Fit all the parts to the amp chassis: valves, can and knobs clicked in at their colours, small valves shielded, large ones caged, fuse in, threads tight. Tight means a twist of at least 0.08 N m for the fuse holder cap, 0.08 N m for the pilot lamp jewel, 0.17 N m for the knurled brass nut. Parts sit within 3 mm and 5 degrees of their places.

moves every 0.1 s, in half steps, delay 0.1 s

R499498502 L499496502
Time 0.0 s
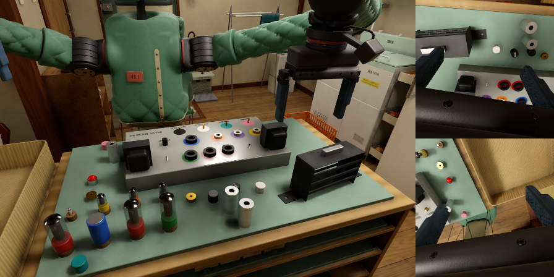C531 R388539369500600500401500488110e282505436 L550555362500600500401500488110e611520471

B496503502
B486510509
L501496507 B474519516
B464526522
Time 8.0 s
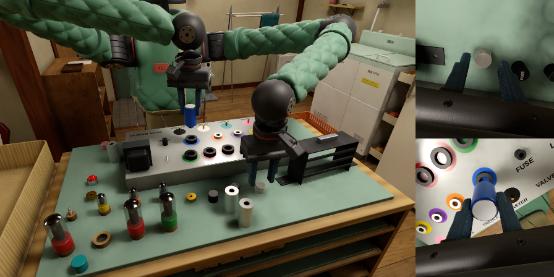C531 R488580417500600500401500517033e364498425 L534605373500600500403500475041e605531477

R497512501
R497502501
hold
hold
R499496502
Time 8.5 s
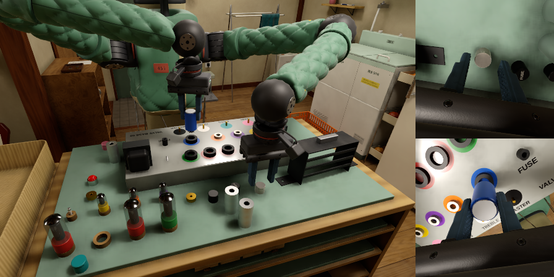C531 R488583417500600500401500517033e365500425 L534605373500600500403500475041e605531477

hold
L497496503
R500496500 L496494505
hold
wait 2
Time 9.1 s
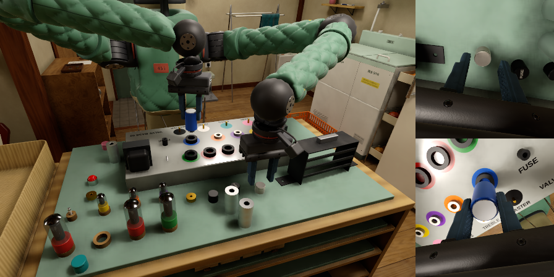C531 R488582417500600500401500517033e365500424 L534605374500600500403500475041e605531477

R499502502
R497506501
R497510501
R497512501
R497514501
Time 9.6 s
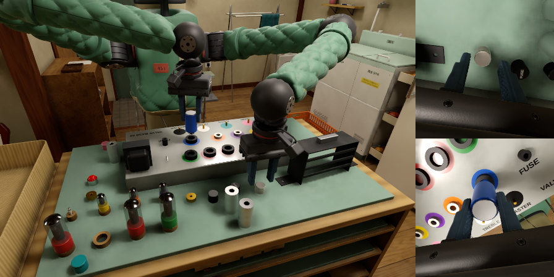C531 R488584416500600500401500517033e365501424 L534605374500600500403500475041e605531477

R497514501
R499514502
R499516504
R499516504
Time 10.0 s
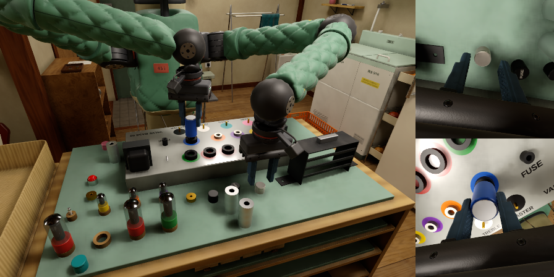C531 R488588416500600500401500517033e366503423 L534605374500600500403500475041e605531477

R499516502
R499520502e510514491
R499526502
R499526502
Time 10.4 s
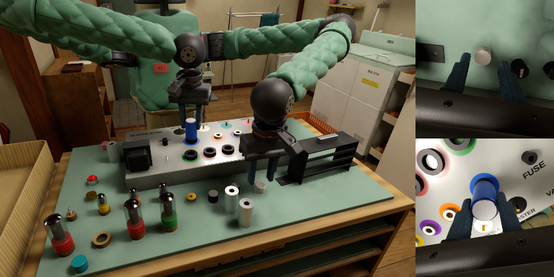C531 R488590416500600500401500517033e366503422 L534605374500600500403500475041e605531477

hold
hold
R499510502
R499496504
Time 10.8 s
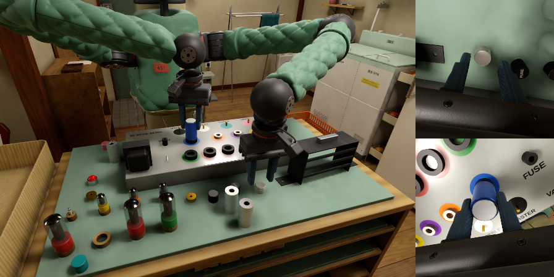C531 R488590416500600500401500517033e366503422 L534605374500600500403500475041e605531477

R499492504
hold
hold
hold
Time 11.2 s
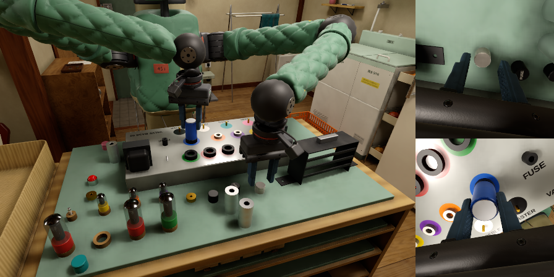C531 R488590416500600500401500517033e366503423 L534605373500600500403500475041e605531477

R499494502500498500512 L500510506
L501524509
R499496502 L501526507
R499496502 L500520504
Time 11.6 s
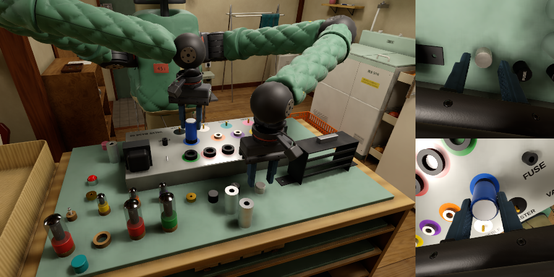C531 R488590416500600500401500516045e366503423 L534608374500600500403500475041e606533477

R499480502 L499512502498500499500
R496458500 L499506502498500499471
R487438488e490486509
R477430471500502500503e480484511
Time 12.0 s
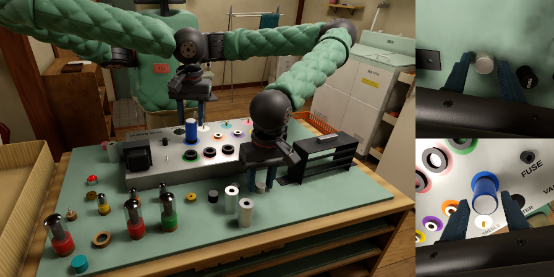C531 R488585416500600500401500516045e365502424 L534611375500600500403500475041e606534477

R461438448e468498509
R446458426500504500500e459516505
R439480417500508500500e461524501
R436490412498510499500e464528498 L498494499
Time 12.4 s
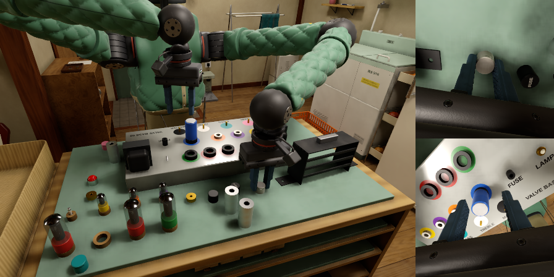C531 R481573405500600500402500518048e357499427 L534611375500600499403500475025e607534477

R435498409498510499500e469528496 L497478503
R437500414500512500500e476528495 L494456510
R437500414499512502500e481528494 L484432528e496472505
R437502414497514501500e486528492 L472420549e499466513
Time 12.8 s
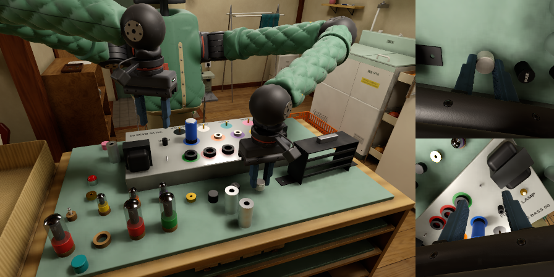C531 R467573385501600500403501526048e348504428 L533607375500600499403500475025e607532478

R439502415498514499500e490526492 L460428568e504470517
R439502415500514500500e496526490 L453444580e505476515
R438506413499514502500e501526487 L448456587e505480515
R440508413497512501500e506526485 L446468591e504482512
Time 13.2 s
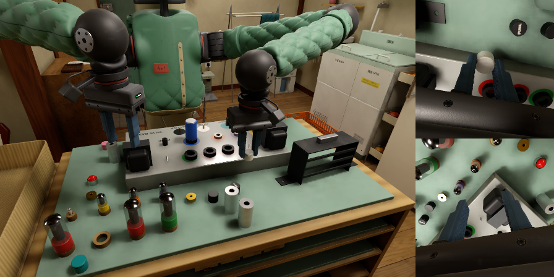C531 R453574366501600500407501536048e342508429 L525592389501600499403500475025e609523484

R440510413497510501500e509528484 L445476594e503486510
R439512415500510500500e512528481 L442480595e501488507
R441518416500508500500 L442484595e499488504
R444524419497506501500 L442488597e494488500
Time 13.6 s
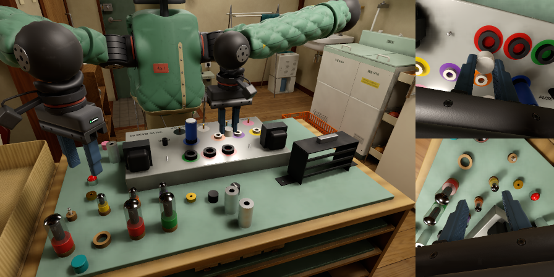C531 R439576346500600500410500544048e341513427 L513587409501600499403500475025e611518488

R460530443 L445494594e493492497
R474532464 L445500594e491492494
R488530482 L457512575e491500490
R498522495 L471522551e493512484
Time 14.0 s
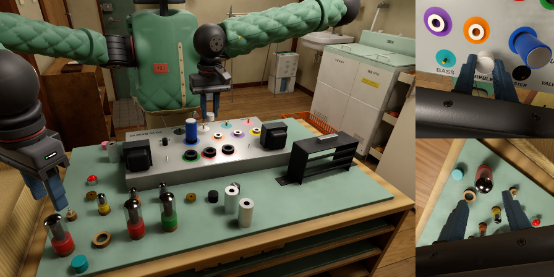C531 R430584332500600500411500546048e342518425 L501586429501600499403501475025e610513490

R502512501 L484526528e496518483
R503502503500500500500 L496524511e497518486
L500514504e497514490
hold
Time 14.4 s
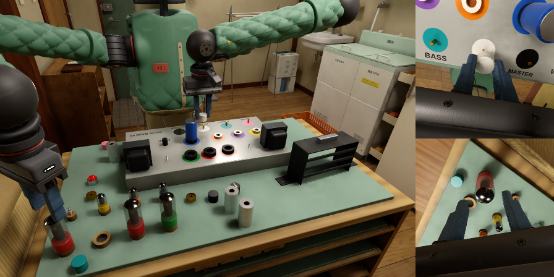C531 R429587331500600499411500546048e342519424 L497591436500600499403500475025e609514488

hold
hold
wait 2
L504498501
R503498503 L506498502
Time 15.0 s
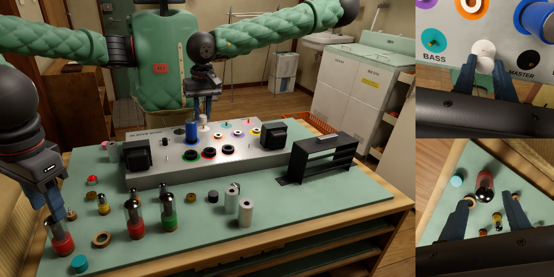C531 R429587331500600500411500546048e342519424 L496592436500600500403500475025e609515488

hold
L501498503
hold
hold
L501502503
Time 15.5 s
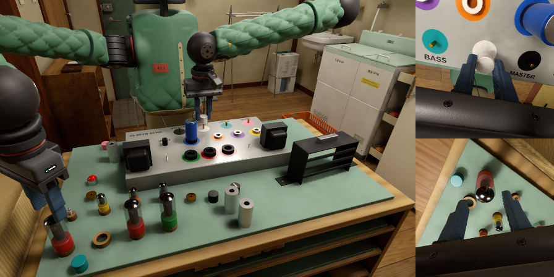C531 R430587332500600500411500546048e342519424 L497592436500600500403500475025e609515488

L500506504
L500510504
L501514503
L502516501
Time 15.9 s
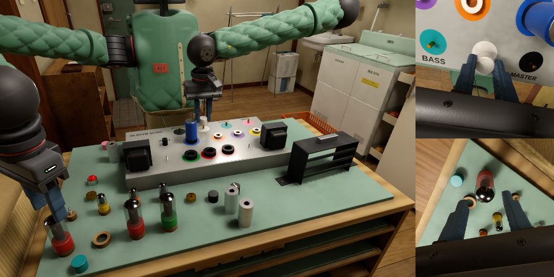C531 R430587332500600500411500546048e342519424 L497594436500600500403500475025e609516488

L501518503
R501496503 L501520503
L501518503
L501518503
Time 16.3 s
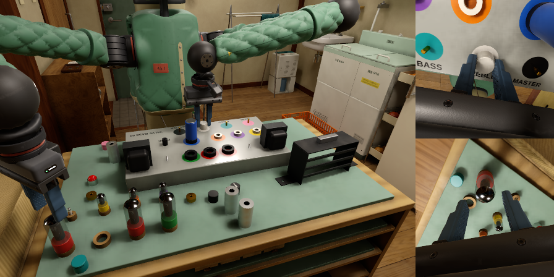C531 R430587332500600500411500546048e342519424 L497599436500600500403500475025e609518487

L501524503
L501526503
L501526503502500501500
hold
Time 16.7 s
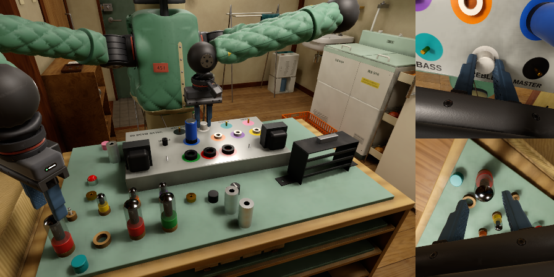C531 R429587332500600499411500546048e342519424 L497599436501600499403500475025e610519487

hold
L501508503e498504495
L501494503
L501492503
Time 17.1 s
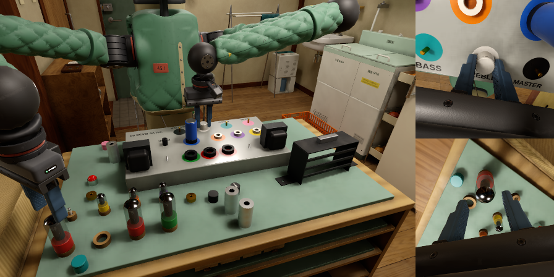C531 R430588331500600500411500546048e343520424 L497599436500600499403500475025e610518487

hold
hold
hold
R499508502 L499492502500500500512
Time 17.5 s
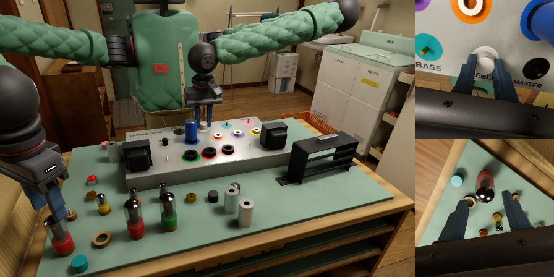C531 R430587332500600500411500546048e342519424 L497599436500600500403500475025e610518487

R499522502 L499494502
R499532504 L499496502
R499532504 L501496503
R499528502 L504482500
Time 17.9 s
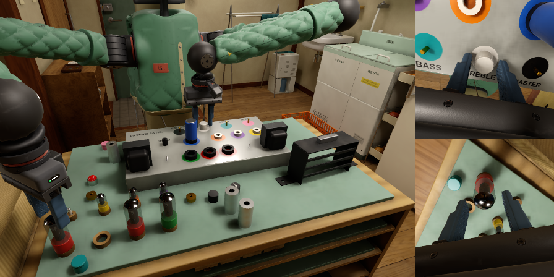C531 R429593332500600500411500546048e342521423 L497599436500600500403500475037e609518487

R502522501 L509464495
R503514503 L521444485
R501504503500500500471 L535430471
L549434457e513490520
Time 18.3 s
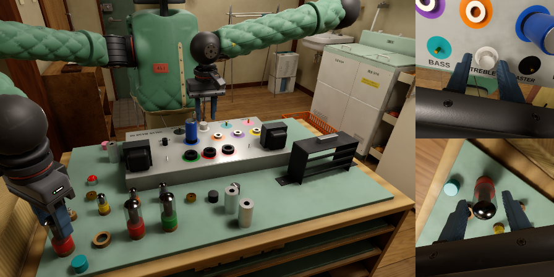C531 R429598332500600500411500546048e341524423 L500590433500600500403500475037e611516489

R501496503 L561444445e512496518
L566456438e513508512
L570464433e511510509
L569472435
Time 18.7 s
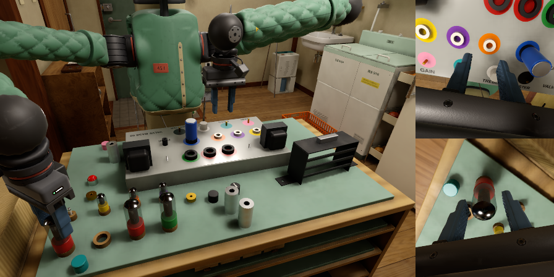C531 R429598331500600500411500546048e341524423 L513579420500600500403500475037e614514495

R501494503 L571474436
R501486503 L572478434
R501476503 L573482432e499512491
R502466505 L573484432e494510487
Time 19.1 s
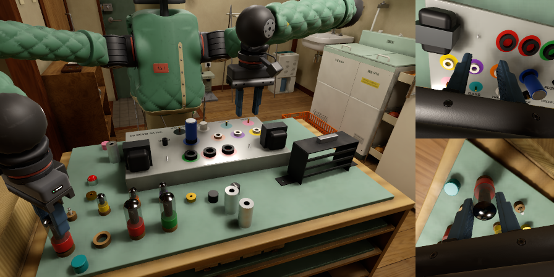C531 R429597331500600500411500546031e341524423 L529574405500600500403500475037e617516497

R505456509 L574484433e492514482
R522444522 L574486433e490516477
R540438540 L572486434e485512472
R557442555 L573486430e482514469
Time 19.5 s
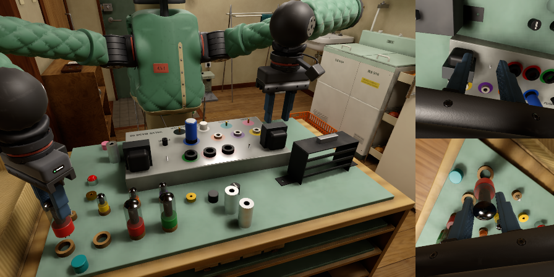C531 R432587334500600500411500546031e342520424 L545571389500600500403500475037e616517496

R569456564e535474494 L573486432e479516466
R574466568e540476492 L570486433e476514462
R573476570e539484490 L563486441e474512462
R575478571e541486489 L548490455e476512464
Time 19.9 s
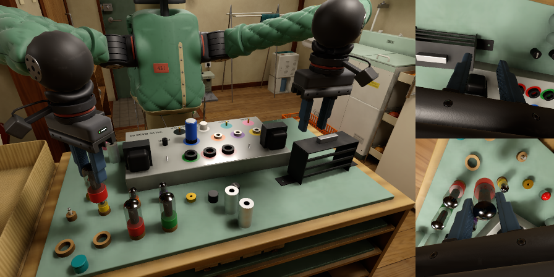C531 R447578348500600499411500546031e345512425 L561568374499600500403500475037e614519491

R575480571e546486488 L529492471
R572480572e546488488 L512494487
R572480572e548488487 L503494499
R575480571e555486487
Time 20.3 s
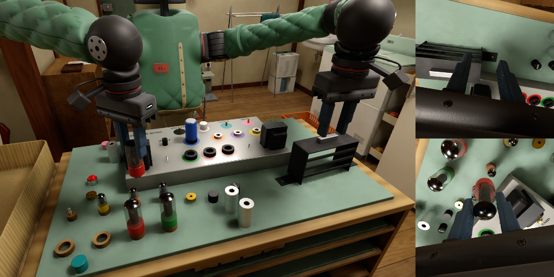C531 R464575363500600499411500546031e352507425 L567567369500600500403500475037e611519488

R575482571e556486488
R573484570e556488488
R573484570e560488490
R571484570e562488490
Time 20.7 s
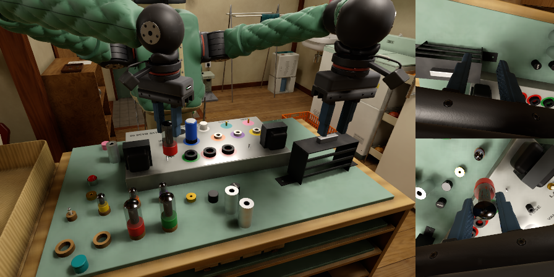C531 R480572379500600499411500546031e361502425 L567567369500600500403500475037e611519488

R573486570e565490489
R570494567e567494488
R563506564e563500489
R547518549
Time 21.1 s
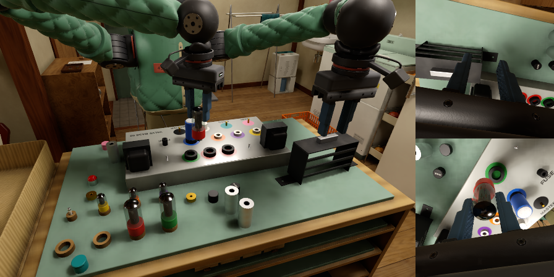C531 R497570393500600499411500546031e373497424 L567567369500600500403500475037e611519488

R527526528
R510528513
R500522504
R499510504
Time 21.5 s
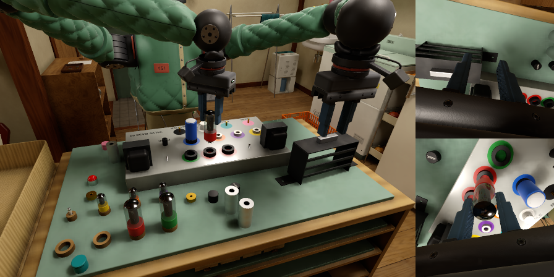C531 R502576399500600500411500546031e379498423 L567567369500600500403500475037e611519488

hold
hold
R497496501
hold
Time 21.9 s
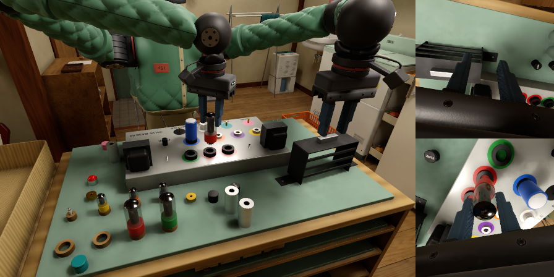C531 R502577399500600500411500546031e380498422 L567567369500600500403500475037e611519488

hold
R496496500 L496496500
R494496500 L493496501
L493496501
hold
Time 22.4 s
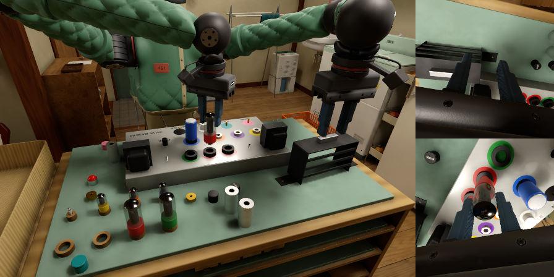C531 R502577399500600500411500546031e379499422 L566567369500600500403500475037e611519488

hold
R497498501
R497502501
R499506502
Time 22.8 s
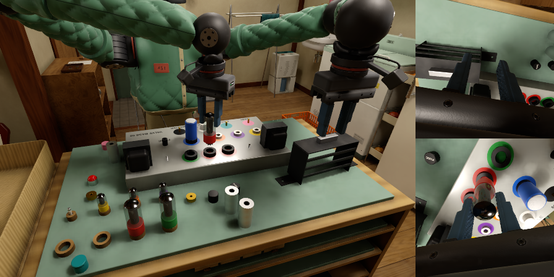C531 R502577399500600500411500546031e379499422 L566567369500600500403500475037e611519488

R499510504
R499514504
R497514501
R497514501
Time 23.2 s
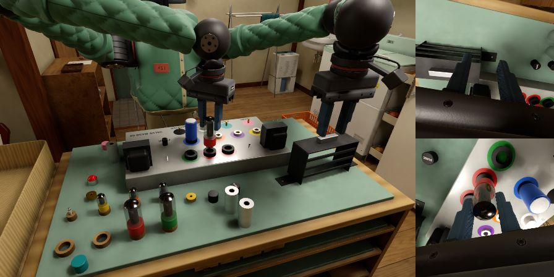C531 R502580399500600500411500546031e379500422 L566567369500600500403500475037e611519488

R497514501e514512493
R497514501
R497516501
R497518503
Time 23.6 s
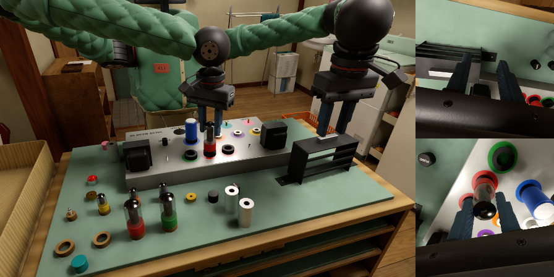C531 R502584399500600500411500546031e380501421 L566567369500600500403500475037e611519488

R497520501
R497524501
R497526501
hold
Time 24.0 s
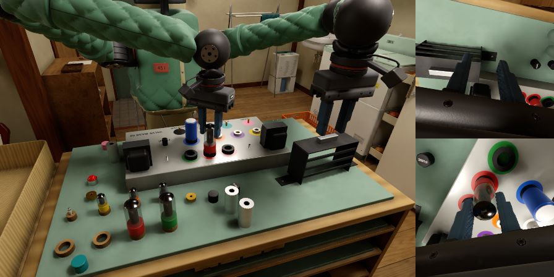C531 R502585399500600500411500546031e380502420 L566567369500600500403500475037e611519488

hold
hold
R497510501
R497496501
R497492501
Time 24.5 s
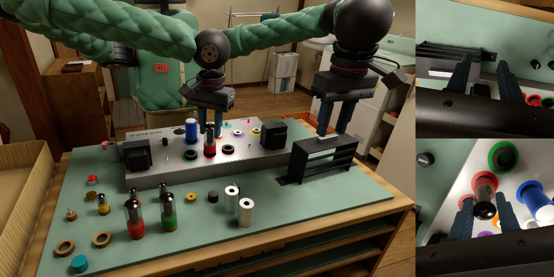C531 R502585399500600500411500546031e381502420 L566567369500600500403500475037e611519488

hold
hold
hold
R497494501500500500513
